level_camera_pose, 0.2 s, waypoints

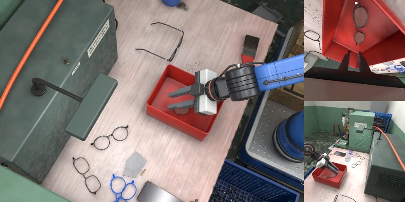R 124 1035 450, -61 78 13, -5 13 -99, 29. Camera 1099, 5 92 40, 100 -5 0
R531759362439578513495513401029

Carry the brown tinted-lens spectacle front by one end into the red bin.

R531746363439578513495513401069
